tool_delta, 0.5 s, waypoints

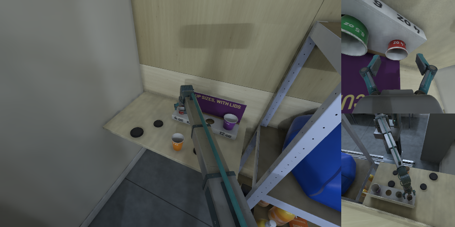R 86 693 872, -4 91 40, -99 0 -11, 86. Camera 783, 0 65 76, 100 0 0

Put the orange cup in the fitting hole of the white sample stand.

R648547380496503493510
